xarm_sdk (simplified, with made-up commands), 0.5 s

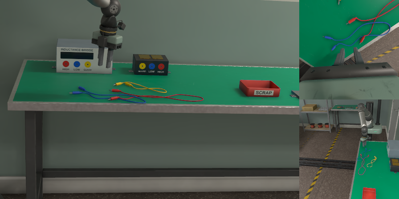R 612 -27 136, -7 2 -100, 81 -58 -7, 26. Base. Camera 511 -1925 666, 14 93 -33, 99 -13 7
arm.set_servo_cartesian([612.4, -26.7, 136.4, -176.2, 1.6, 54.8])
arm.set_gripper_position(202)
base.move(0.0, 0.0, 0.0)

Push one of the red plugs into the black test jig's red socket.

arm.set_servo_cartesian([639.1, 0.1, 104.2, -173.3, -4.2, 109.0])
